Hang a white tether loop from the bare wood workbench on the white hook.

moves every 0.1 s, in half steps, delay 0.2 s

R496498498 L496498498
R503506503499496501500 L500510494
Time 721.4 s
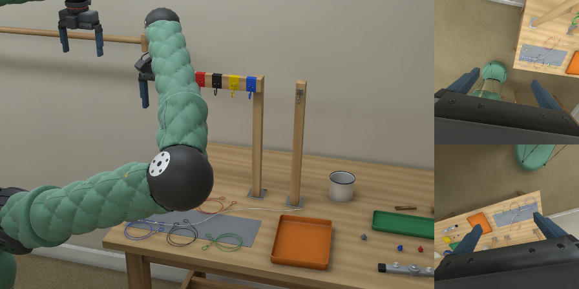C527 R468649590500600500407500536110e483629470 L398638675500600500593500464110e273605678

R515520513496488501500e509496522 L506532489
R529540528493478501500e503480530 L516560482
R541558538490468501500e514484544 L523586475
R547568544490464501500e533504559 L525600471
R551570546490462501500 L526604470
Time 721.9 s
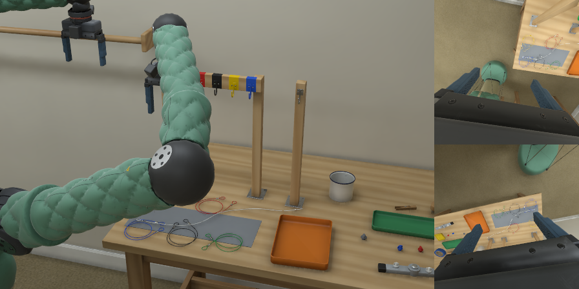C527 R473655594499600496403500525110e483627473 L401647672500600500593500464110e275607679

R551570546489462500500 L528602468e540534520
R551568543489462500500 L527600467500500500480e545534518
R549568544487462498500 L525600465e549534517
R551568546489462497490 L527604467500500497481e553540519
R552570547490462495500 L526604470e555542517
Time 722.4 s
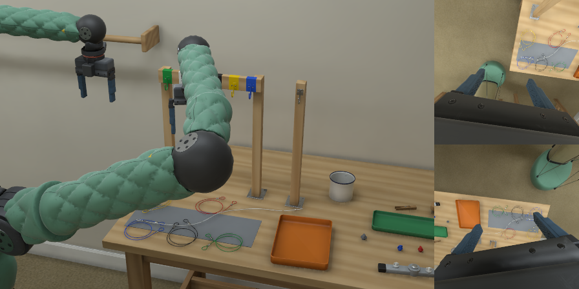C527 R487674606500599485400499491110e491630487 L409675665499600500593501464090e282614684

R552570547490462495479 L526604470499500499481e559544516
R554566546490462495500 L528600471500500500500e560544515
R554568546490462493489 L528602468500500500481e563546512
R554566546490462493500 L526602470e563548512
R554568548490462493489 L525602468501500499480e565550511
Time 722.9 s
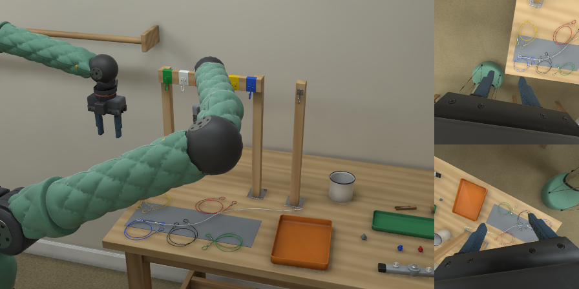C527 R501693619510597476409499458080e497629503 L416702657499600500593501464042e294623687

R554568548492462491500 L524602472e563552509
R552568550493462490488 L524604472499500499487e565558508
R555564550493462490500 L522604474499500499500e559558508
R556566551493460490489 L521608475e563564506
R556566551495460489500 L516608479e559564505
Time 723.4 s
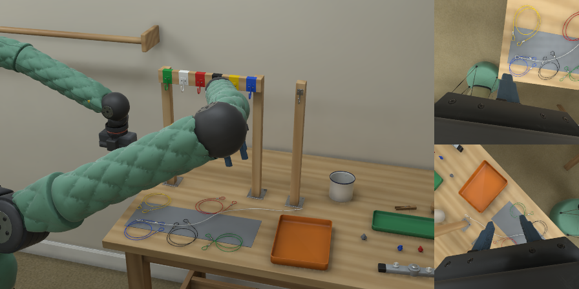C527 R516712631524593474428499430055e499629520 L424730650499600500593500464000e308633689

R554568551495460489488 L515608484e556568505
R554566551498462489500 L509598486e548564504
R555564550498462489490 L505582490e539558504
R556566549499462487500 L500564494e531548504
R555568547499462487500 L500546497
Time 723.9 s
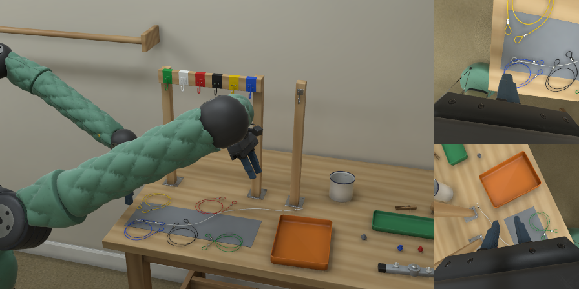C527 R532731645541589479456499410023e501632537 L428758646499600500593500464000e321647690

R557570546499460487500 L499530499
R558568544499460487500
R558570539500462486500
R561572536502460484500
R554564529503466489500
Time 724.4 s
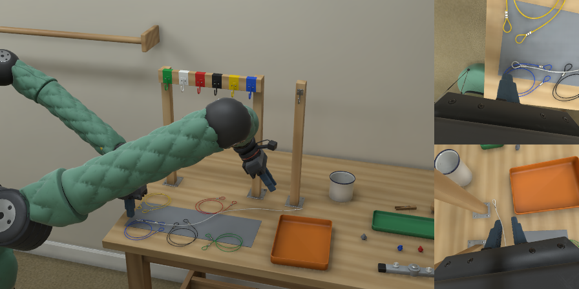C527 R547750657554584493490499401022e503638549 L428767645500600500593500464000e325653690

R549556523503470492500
R536542515504480493500
R528532509
R515516505
R506504500
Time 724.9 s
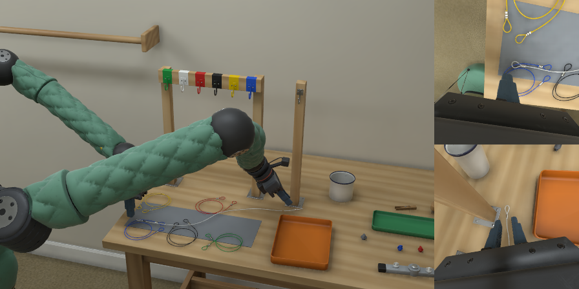C527 R560766662561579508514500401022e505647555 L428767645500600500593500464000e325653690

hold
R499494499
hold
hold
R497494500
R496492498 L496496498
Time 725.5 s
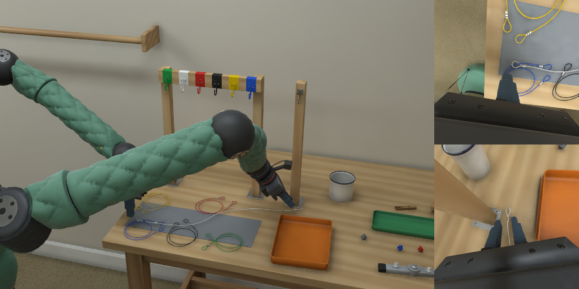C527 R562768663561579509514500401022e506649557 L428767645500600500593500464000e325653690

R494490497 L494494497
hold
hold
L499498499
R499496499499500499494
R500498500
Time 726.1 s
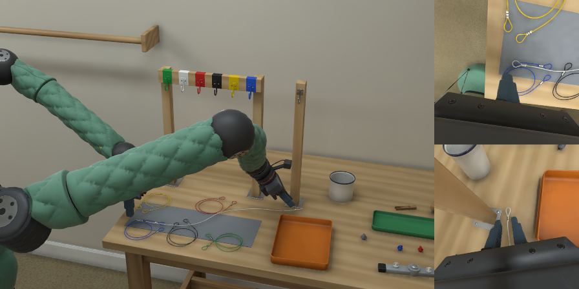C527 R562767663561579509514500401022e506649556 L428767645500600500593500464000e324653690

R501500499
R506502497
R506502497500502500500
R506502497
R504502499
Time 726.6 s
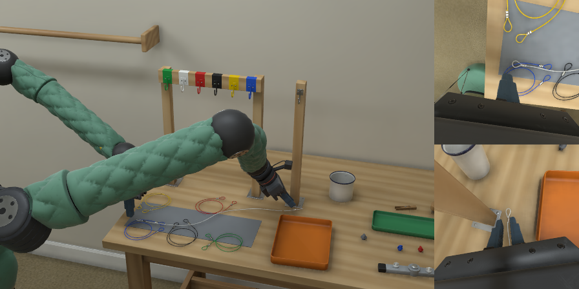C527 R563768663561579509514500401016e506649557 L428767645500600500593500464000e325653690

R506504497
R504504499
R506502497
R506502497500502500500
R506502497
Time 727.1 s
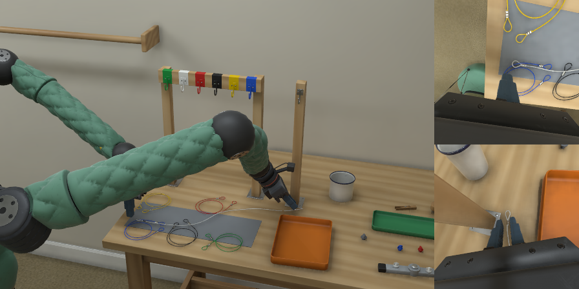C527 R565770663561579508513500401016e506650558 L428767645500600500593500464000e325653690

R504502499
R503504500
R501506499
R500506497
R499506499
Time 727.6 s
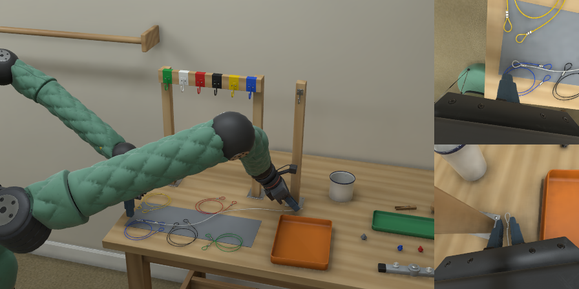C527 R566772663561579507512500401016e506651560 L428767645500600500593500464000e325653690

R499504499
R499502499
R499496499
hold
hold
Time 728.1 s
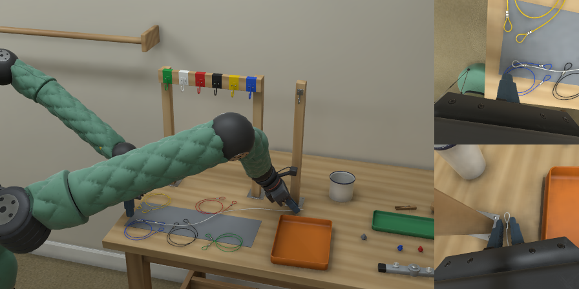C527 R567774663561579508512500401015e506652561 L428767645500600500593500464000e325653690

hold
hold
hold
R497496497500500500484
hold
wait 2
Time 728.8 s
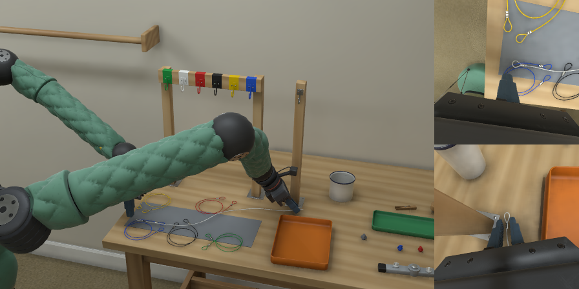C527 R567774663561579508513500401006e506652561 L428767645500600500593500464000e325653690

R499498499
hold
hold
R499488496 L499510499
R496476493 L499522499
R493462490 L499528499
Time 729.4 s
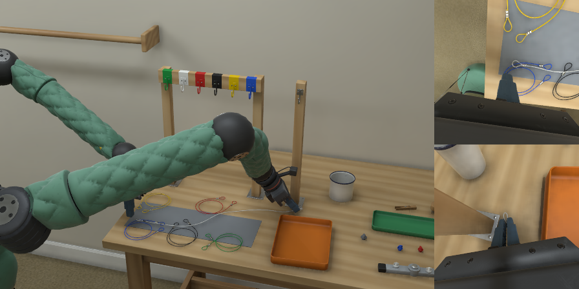C527 R567774663561579508513500401005e506652561 L428767645500600500593500464000e325653690

R491450487499502499500 L497526500
R491438481499504496500 L497522500
R488428478496506493500 L497518500
R484416471493510487500 L497512500
R480406467491514484500 L499508499
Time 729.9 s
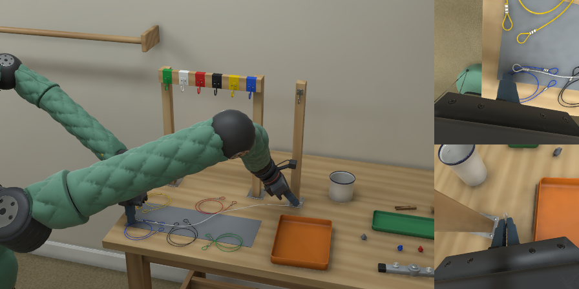C527 R566765661562578507512499401005e506648555 L428774645500600500593500464000e326657691

R477406461491518484500 L497508500
R479408457491518484500
R486414447488518484500
R494414438488518484500
R502422429488518484500 L497508497
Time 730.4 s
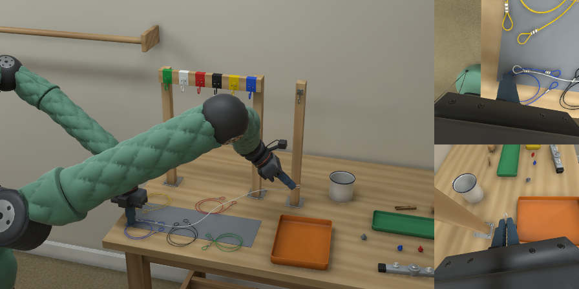C527 R561743652571570494499492400005e501635550 L428775645500600500593500464000e327658691

R508424424488518484500
R514428418488518484500
R515434420488518484500
R518440423489518485500
R518446428488518487500
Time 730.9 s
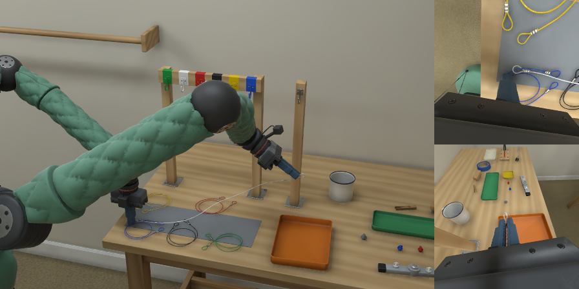C527 R562724634578558477483483403005e496624541 L428775645500600500593500464000e327659691

R515454437489514488500
R513460444490512490500
R511468454493510493500
R510472464495508494500
R505478470
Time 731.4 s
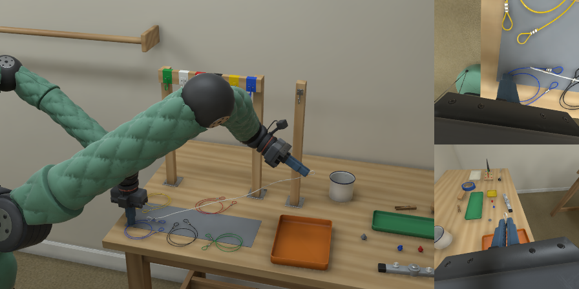C527 R566712617579547461469477408005e493618534 L428775645500600500593500464000e327659691

R503482480499502499500
R500490489
R499494496
hold
hold
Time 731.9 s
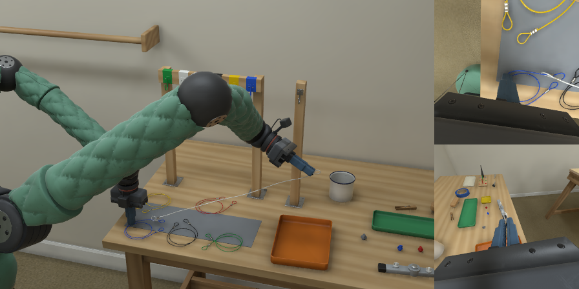C527 R568708610579544457465476410005e492616530 L428775645500600500593500464000e327659691

hold
hold
R500494497
R503494494
R504492493
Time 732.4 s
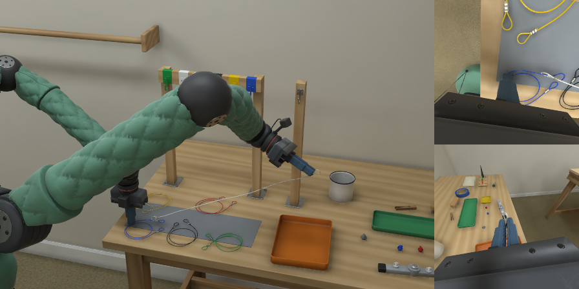C527 R568708610579544457465476410005e492616530 L428775645500600500593500464000e327659691

R507492493
R507492493
R507492493
R507492493
R507492493
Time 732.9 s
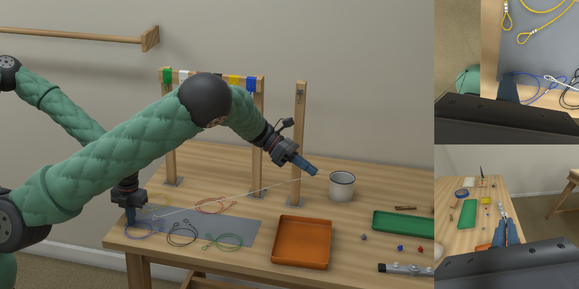C527 R570707609579544457465476410005e492616529 L428775645500600500593500464000e327659691

R504492493
R504492493
R504492493
R506494495
R503494494
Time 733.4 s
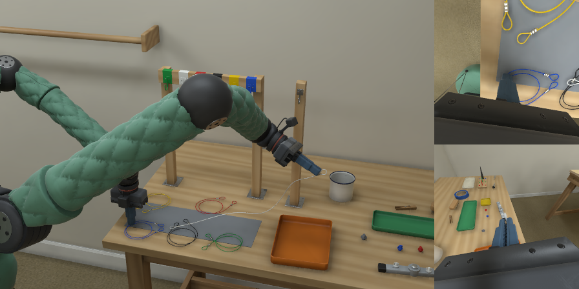C527 R573706608579544457465476410003e492616528 L428775645500600500593500464000e327659691

R502494496
R502492496
R503492497
R502492496
R502494496
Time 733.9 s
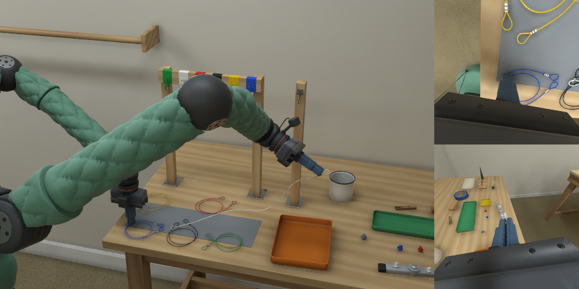C527 R574706607579544457465476410003e492616527 L428775645500600500593500464000e327659691

R502494496
R504494496
R502492496
R502494496
R502494496
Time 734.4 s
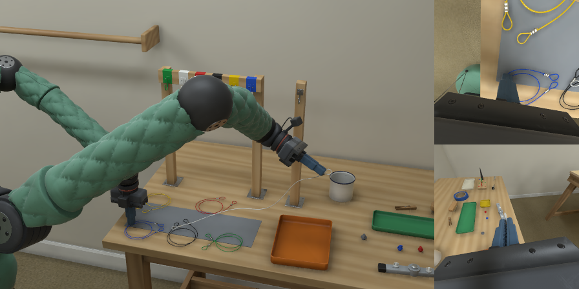C527 R576705606579544457465476410003e492616526 L428775645500600500593500464000e327659691

R502494496
R502492496
R502494496
R503494494
R503494494
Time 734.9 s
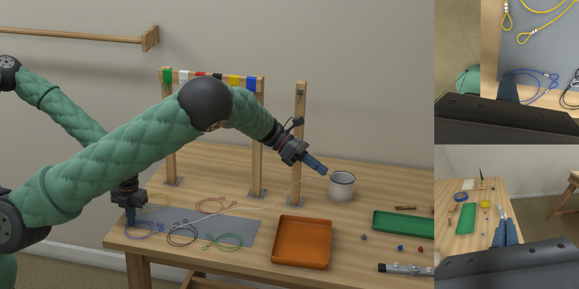C527 R577704605579544457465476410003e492616526 L428775645500600500593500464000e327659691

R504494496
R502494496
R502494496
R502492496
R502494496
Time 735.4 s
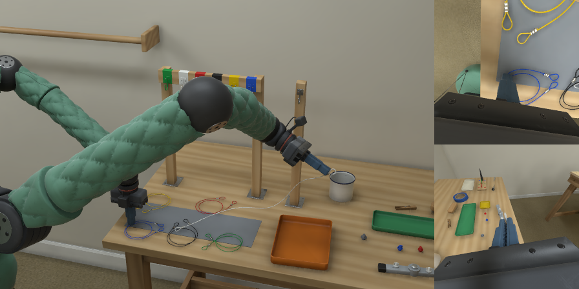C527 R578704604579544457465476410003e492616525 L428775645500600500593500464000e327659691

R502494496
R503494494
R504492496
R502494496
R502494496
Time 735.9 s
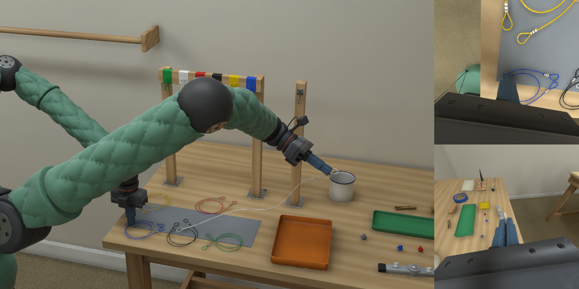C527 R579703604579544457465476410003e492616524 L428775645500600500593500464000e327659691

R502494496
R503492494
hold
hold
R497496500
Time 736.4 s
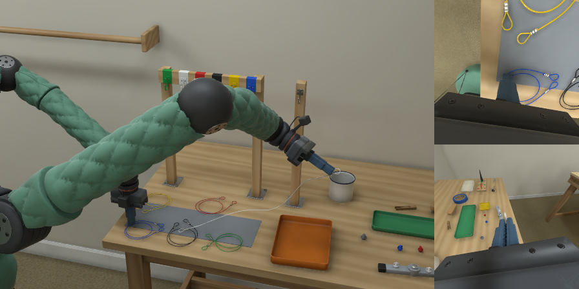C527 R581703603579544457465476410003e492617524 L428775645500600500593500464000e327659691

hold
hold
hold
hold
hold
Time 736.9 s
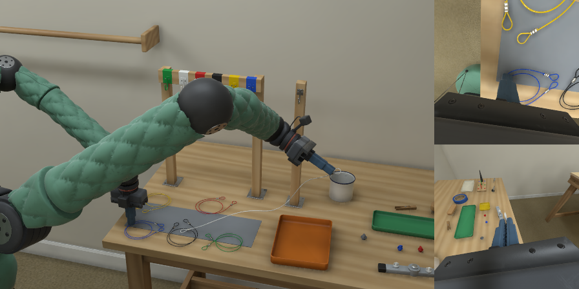C527 R581703603579544457465476410003e492617524 L428775645500600500593500464000e327659691

hold
hold
hold
hold
hold
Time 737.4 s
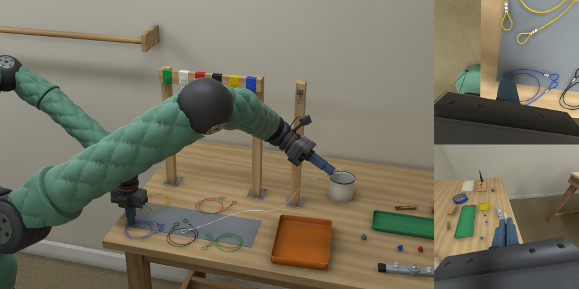C527 R581703603579544457465476410003e492617524 L428775645500600500593500464000e327659691

hold
hold
R494484500 L494486500
R490472504 L491460503e493484498
R484456507503500500500 L484424509501502499500e479460498
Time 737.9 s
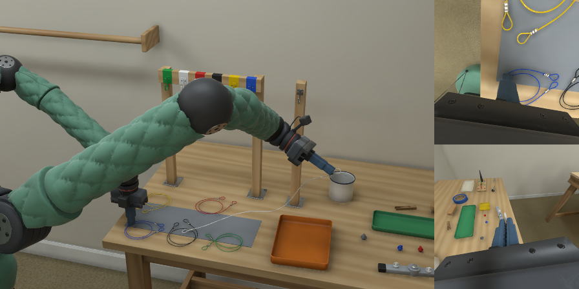C527 R581703603579544457465476410003e492617524 L428775645500600500593500464000e327659691

R478444509504498499500 L477398516504504499500
R476430512511490498500 L471388525506506497500
R473422517520484498500 L468394530507508496500
R471412525527478499500 L465400536509508497500e448450500
R468402530530476500500 L462402538509508497500e445450497
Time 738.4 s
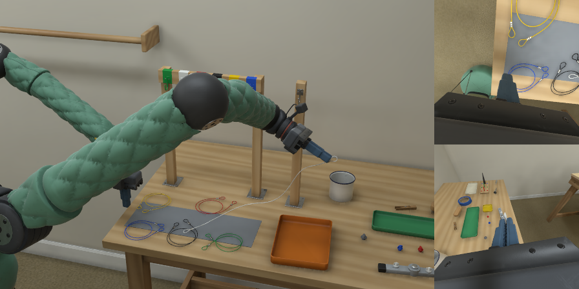C527 R578692605580545461467479408003e489612519 L425756649501600502592500462000e318646691

R464398531530476500500 L459406541507508499500e439456499
R456396535530476500500 L456406547507510496500e433464502
R448398541531474501500 L456404549507510496500e434464499
R439406546531474501500 L459404547507508496500
R433416549532476502500 L466400543509508497500
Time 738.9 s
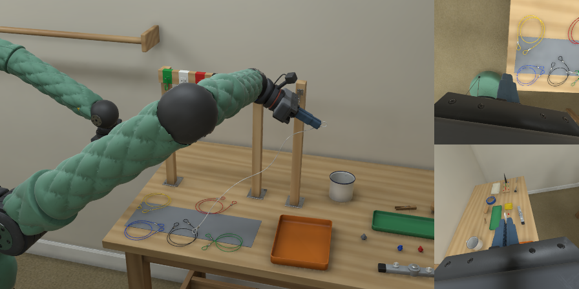C527 R570668613585551490486504401003e484611500 L415732659505599509589500455000e299632691

R426424553532476502500 L473398542509508497500
R419436557532476502500 L480396540507508496500e459470489
R412448564531476504500 L486394538507508496500e465468486
R403458566532476505500 L490390534507508496500e474470484
R400470566532476505500 L496390531507508496500e482476484
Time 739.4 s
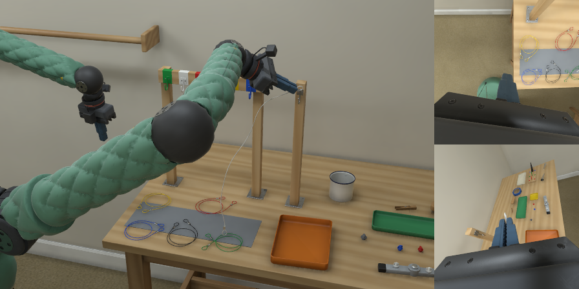C527 R552648627583550523507532405003e483615489 L407706671509598515586500448000e282622689

R400480566534476507500 L503392527507508496500e493476484
R402490568532476508500 L510390526507508496500e502476484
R397498569532478508500 L516388523507508496500e506476483
R397502569532478508500 L518388522509508495500e513478482
R397506566531478510500 L518392519507508493500e516480482
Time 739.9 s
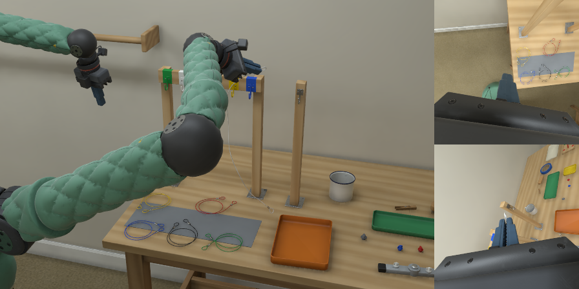C527 R528641644573543553523557421003e488622488 L408679679514597520582500442000e275613684

R397512566531476510500 L518392519506508495500e519480482
R397522566532478511500 L518402516506508495500
R402528565531478512500 L514420512506506497500
R406536563531478512500 L510442510506504497500
R407542562531478512500 L505456506503504497500
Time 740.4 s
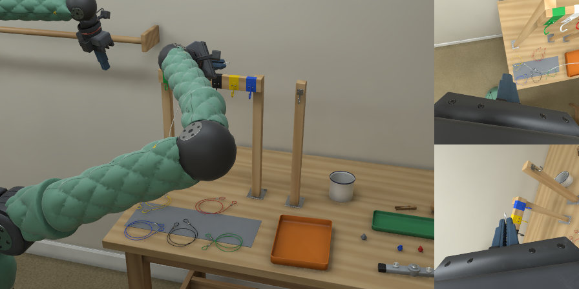C527 R502643662558531576530578446003e494628496 L413651684520595524577500436000e276607679

R410550559531478512500 L500476503
R415554558529480514500 L497490500
R426556550528482515500
R435552542525484512500
R448548532520486509500
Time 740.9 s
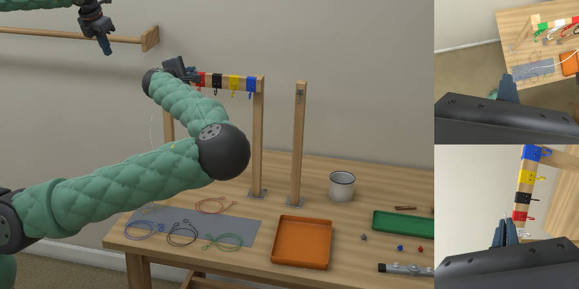C527 R480655678540514590527593474003e502637511 L415642686522594525575500434000e277605677

R458540526513490505500 L497496497
R470530517506496503500
R478522512
R486510505
hold
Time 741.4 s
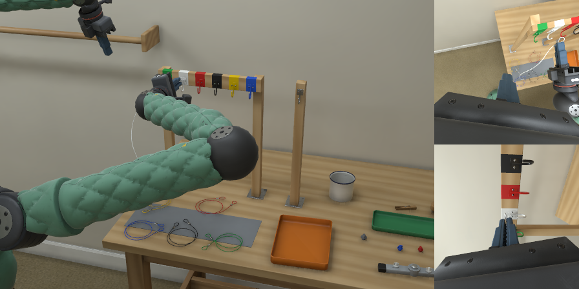C527 R468667687531503595522597490003e506643523 L416642686522594526575500434000e277605677

hold
hold
R499496499
R497494500 L492498500
R496482498 L470494503501504499500e483504505
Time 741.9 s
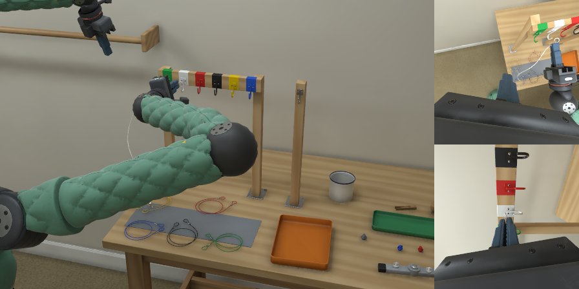C527 R467668687531503595522597490003e506643525 L415642686522594526575500434000e277605677

R493468498 L443488509503508497500
R489450497 L419482513504512496500
R485434495 L405480518504514496500
R476420498 L402482518503516497500e413526516
R469412499 L402482518503516497500e412526511
